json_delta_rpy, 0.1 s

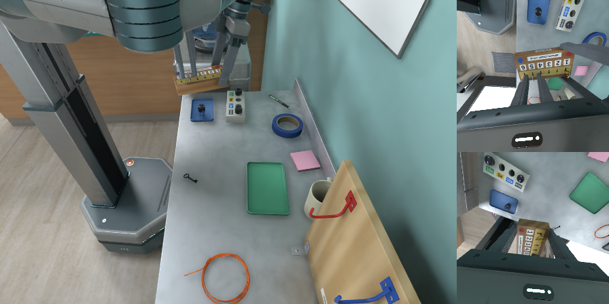R 544 -122 249, -27 -11 -96, 37 -93 0, 80. L 466 -172 278, 11 -24 -97, 92 39 1, 22. Camera 632 -808 649, -6 68 -73, 100 8 -1

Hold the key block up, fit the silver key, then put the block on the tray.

{"right": {"grip": 0.54}}
